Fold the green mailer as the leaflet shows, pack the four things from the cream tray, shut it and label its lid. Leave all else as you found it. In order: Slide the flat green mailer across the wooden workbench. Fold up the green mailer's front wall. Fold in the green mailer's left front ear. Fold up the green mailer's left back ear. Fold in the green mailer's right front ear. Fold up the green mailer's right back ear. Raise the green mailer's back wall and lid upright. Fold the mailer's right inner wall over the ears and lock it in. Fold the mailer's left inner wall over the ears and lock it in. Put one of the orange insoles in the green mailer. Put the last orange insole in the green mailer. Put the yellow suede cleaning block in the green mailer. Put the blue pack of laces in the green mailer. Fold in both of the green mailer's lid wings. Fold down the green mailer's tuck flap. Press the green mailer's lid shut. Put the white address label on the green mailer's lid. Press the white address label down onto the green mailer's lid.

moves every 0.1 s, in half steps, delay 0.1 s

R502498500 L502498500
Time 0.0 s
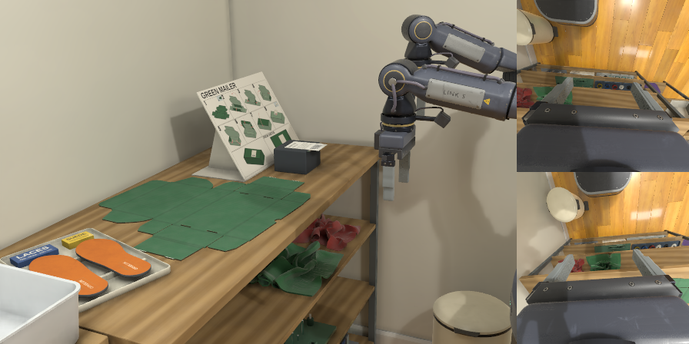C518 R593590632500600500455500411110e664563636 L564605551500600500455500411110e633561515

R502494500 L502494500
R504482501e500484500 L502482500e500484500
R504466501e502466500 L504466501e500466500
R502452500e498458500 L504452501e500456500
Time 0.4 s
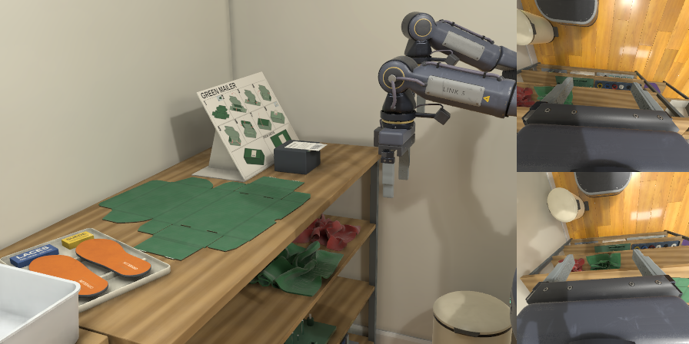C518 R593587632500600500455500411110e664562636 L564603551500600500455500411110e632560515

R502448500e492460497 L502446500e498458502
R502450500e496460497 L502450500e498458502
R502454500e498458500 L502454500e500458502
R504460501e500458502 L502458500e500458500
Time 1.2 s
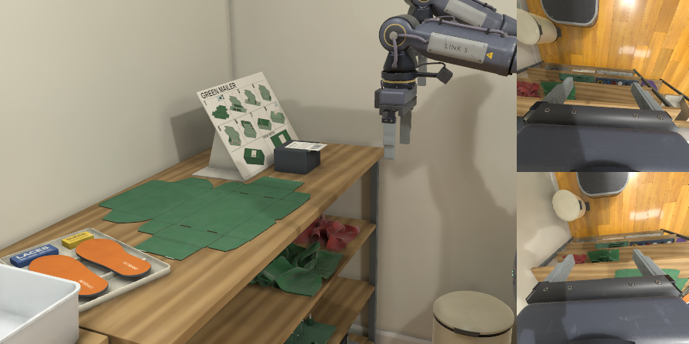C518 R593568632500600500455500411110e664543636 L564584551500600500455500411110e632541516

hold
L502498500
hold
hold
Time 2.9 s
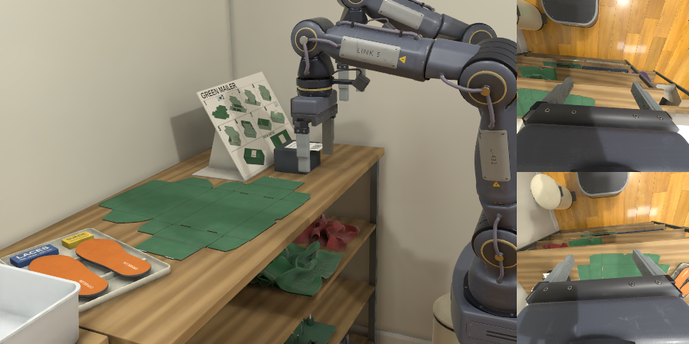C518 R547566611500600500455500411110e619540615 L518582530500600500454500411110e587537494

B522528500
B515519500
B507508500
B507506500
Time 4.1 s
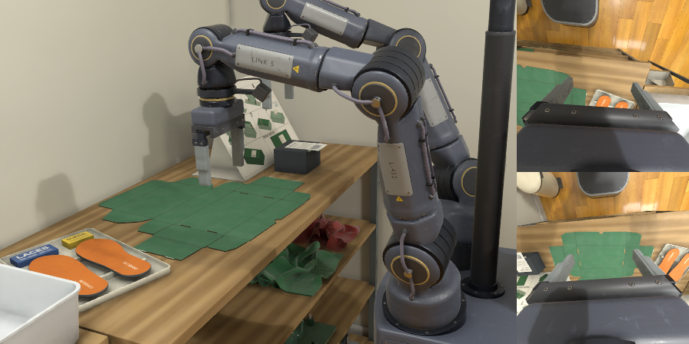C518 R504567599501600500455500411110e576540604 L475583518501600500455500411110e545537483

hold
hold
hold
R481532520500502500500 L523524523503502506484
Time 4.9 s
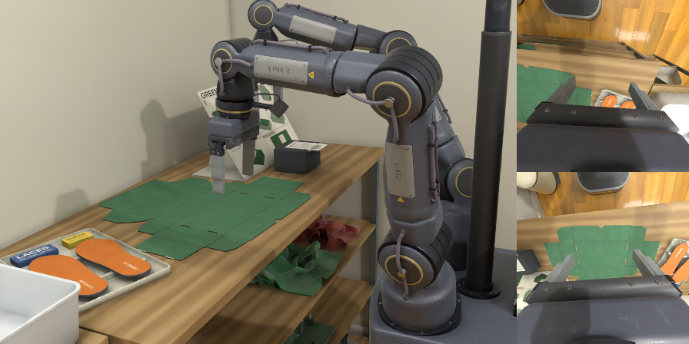C518 R498577606500600500453500412110e572541606 L483591526492600504454500411093e551537478

R460574545 L555554552512502518468
R460578545500502502500 L557556554510504517500
R460576545500504502500 L555556554510504515482
R460574545 L555556552510504515500
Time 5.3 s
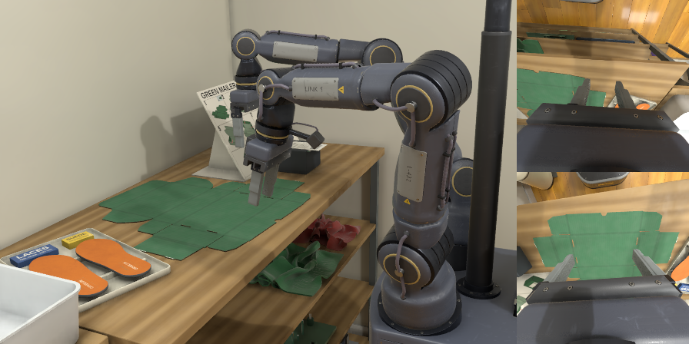C518 R488595616501600499451500413110e565546610 L495604538478597512451500413046e559539472

R458578545502504500500 L555558552510504517483
R458576545 L555556552510502517500
R458574545500504502500 L555556552512502516482
R460574545500504502500 L555556552512504516500
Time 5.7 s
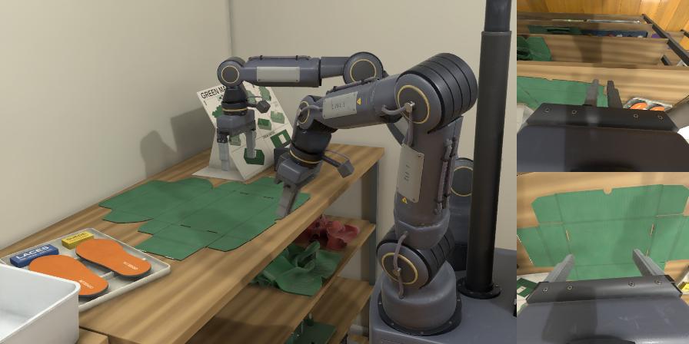C518 R478612626501600500449501414110e555554614 L506616549466592519449499414015e559539471

R462570541 L552552549510504515500
R476544525 L534532531
hold
R502496498 L504498501502500500500
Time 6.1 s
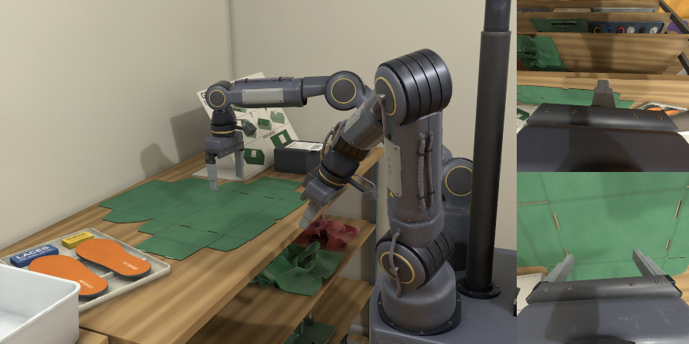C518 R471625634501600500447500415110e547564617 L516627559458587526447500415000e552538476

hold
hold
hold
hold
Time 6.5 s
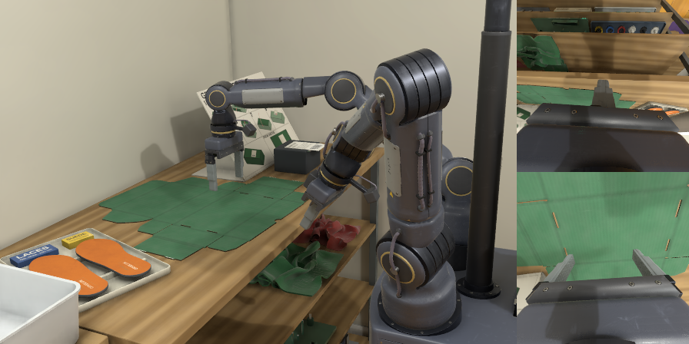C518 R470626634500600500447500415110e547564617 L516627559458587527447500415000e552538476

hold
R504496499
hold
hold
hold
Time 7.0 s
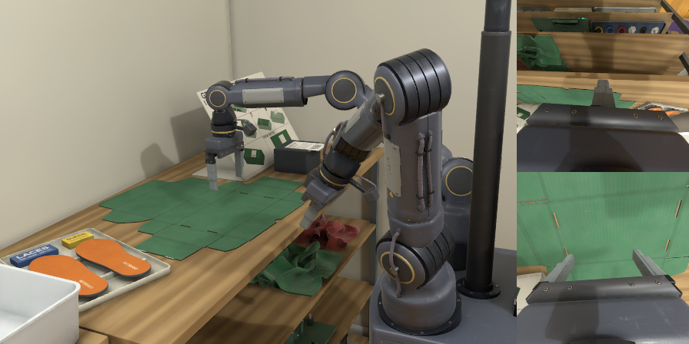C518 R471625634500600500447500415110e547564617 L516627559458587527447500415000e552538476

R511528508 L504514501
R518556515 L507530505
R515562512 L511538508
R507554505 L511536506
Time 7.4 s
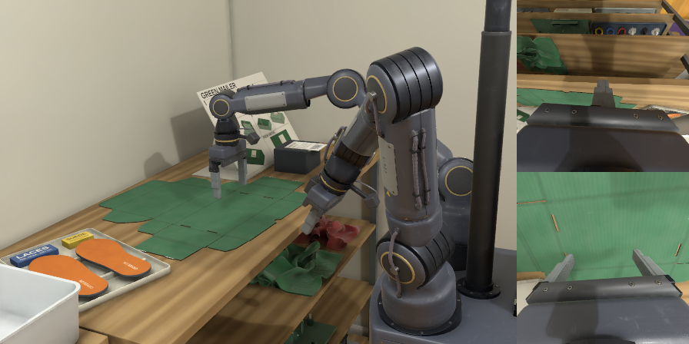C518 R473633636500600500447500415110e548563619 L517631560458587527447500415000e550537479

R502542500 L508520503
R502530500
R502518498
R506514499
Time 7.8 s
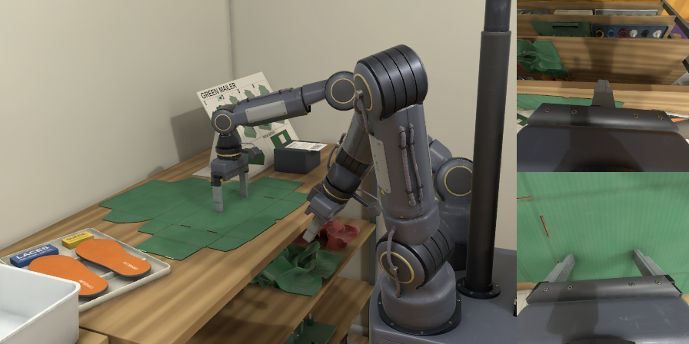C518 R473641636500600500447500415110e548564620 L518635561458587527447500415000e546537483

R517516490
R533516482
R548516472
R557516467
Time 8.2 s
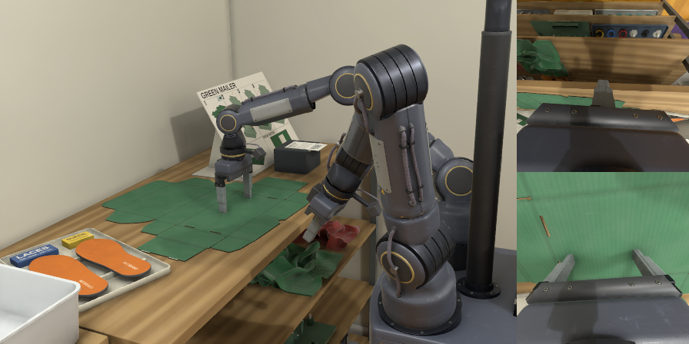C518 R476641634499600500447500415110e550561619 L518635561458587527447500415000e546537483

R561516464
R563514464
R563514464
R559514468
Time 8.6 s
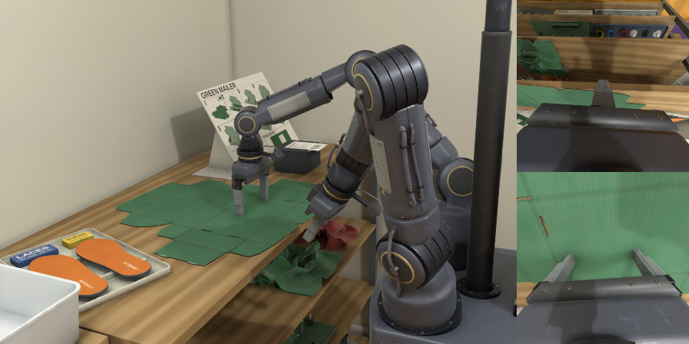C518 R488641627499600500447500415110e559553617 L518635561458587527447500415000e546537483

R552514471
R546516476
R528516486
R515516494
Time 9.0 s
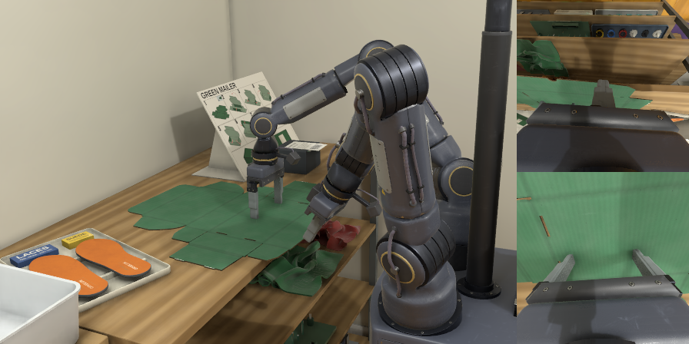C518 R496641622499600500447500415110e566547616 L518635561458587527447500415000e546537483

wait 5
L504498501
hold
hold
hold
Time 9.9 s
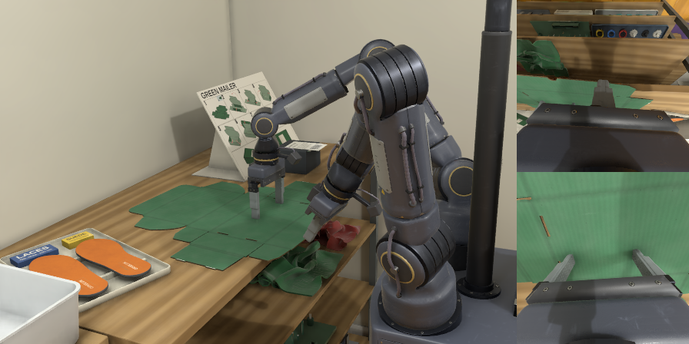C518 R497641622499600500447500415110e567547616 L518635561458587527447500415000e546537483

R510518497 L495526503
R510520497 L489552507
L487556508
L487542508
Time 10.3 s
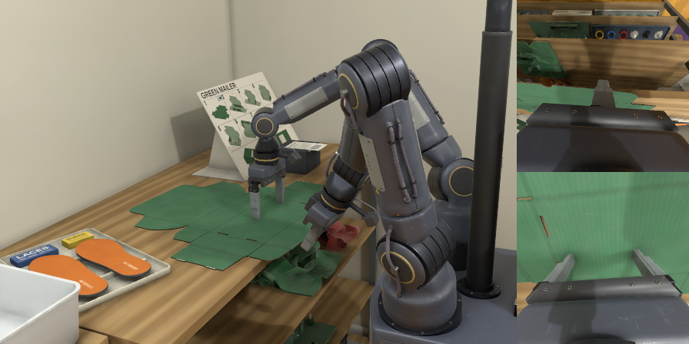C518 R497641622499600500447500415109e567547616 L516642562458587527447500415000e540537489

L482522512
L478502513
L486482510
L495468505
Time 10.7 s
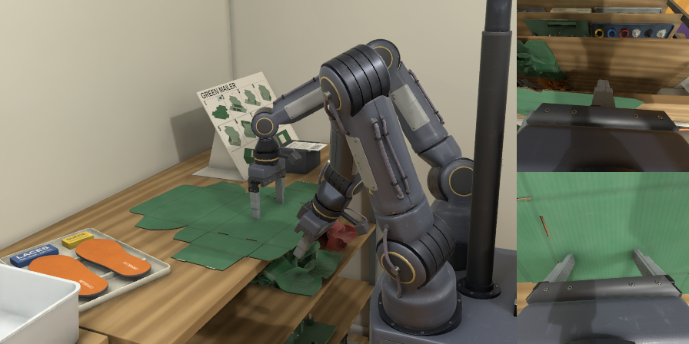C518 R497641622499600500447500415109e567547616 L513646564458587527447500415000e534538496

L491454507
L482446512500500502500
L471444520
R508522497 L462444529
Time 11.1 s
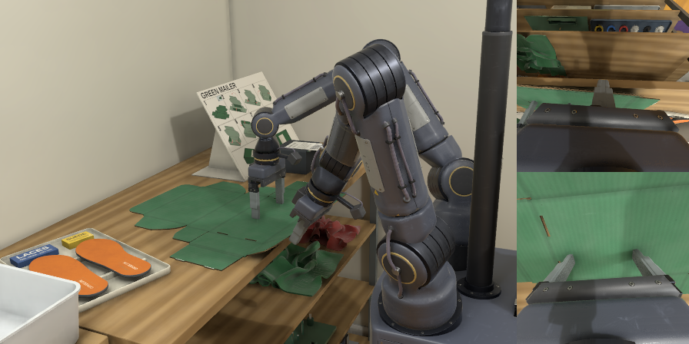C518 R497641622499600500447500415109e567547616 L510637565458587526447500415000e538537490

L453450534
L449462533500500498500
L447480535494500487500
L442496539487500478500
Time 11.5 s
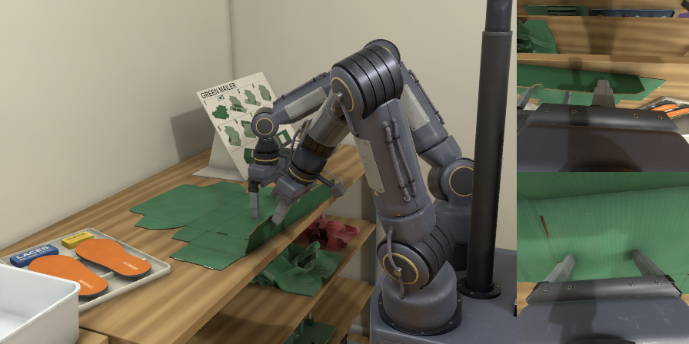C518 R497641622499600501447500415109e567547616 L500628572460588525448500415000e537537490

L445514537482500471500
L451526532480500467500
L463534523482500471500
L476532515488500482500
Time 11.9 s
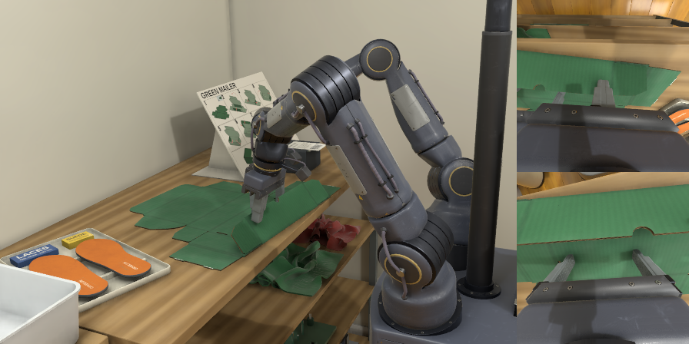C518 R497641622499600500447500415109e567547616 L489631579481598512448500415000e523542501

L502500498503500505500
L525476483517500526500
L544468472521500539500
L557474465523500539500
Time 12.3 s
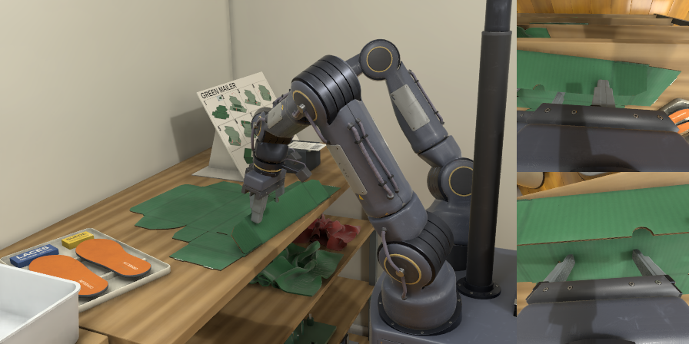C518 R497641622499600500447500415109e567547616 L491629577474595516448500415000e523542501

L564494462519500527500
L563512456508500513500
L530534446498500498500
L493548436493500489500
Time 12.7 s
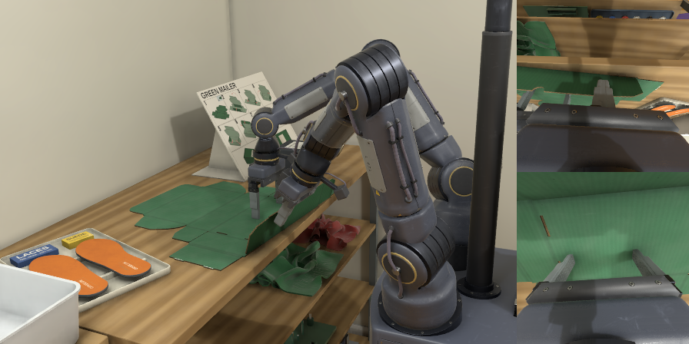C518 R497641622499600500447500415109e567547616 L504630568458587526447500415000e539537489

L464540439492500487500
L448518455493500491500
L435490491497500495500
L432470527
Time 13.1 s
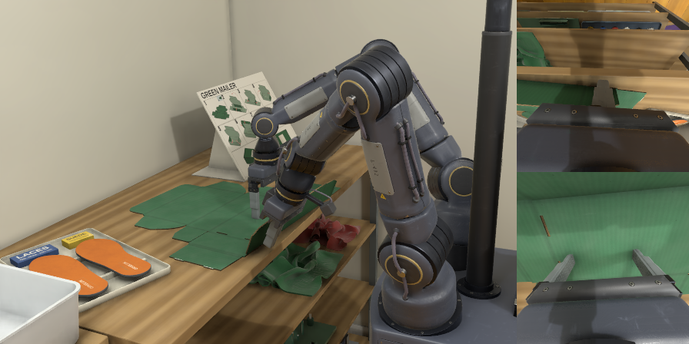C518 R497641622499600500447500415109e567547616 L494636557465591521448500415000e540537486

L451466560
L477470582
L512482588
L542494580e469508550
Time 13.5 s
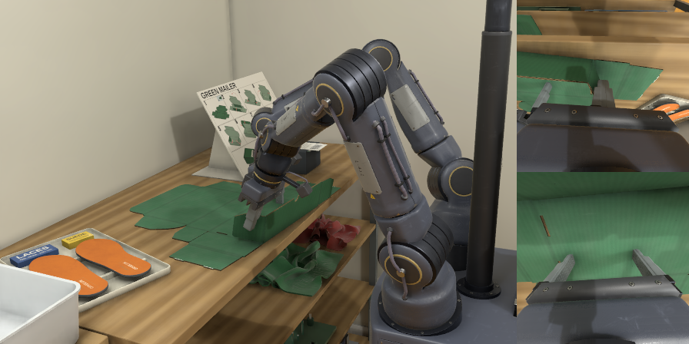C518 R497641622499600500447500415109e567547616 L486630571466592521448500415000e532539493

L559506558
L560514530
L555518510
L539516497
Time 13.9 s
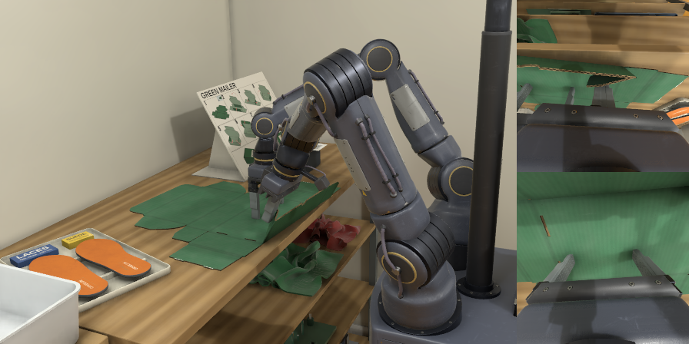C518 R497641622499600500447500415109e567546616 L497632581465591521448500415000e528540501

L488504498
L439494502
L419492501499500496500
L426494498495500493500
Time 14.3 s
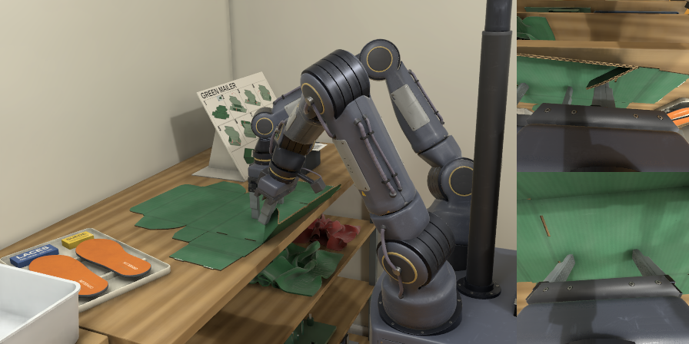C518 R497641622499600500447500415109e567546616 L494633581465591521448500415000e527540502

L438496496490500485500
L452496495485500476500
L458498494483500474500
L461500493483500474500
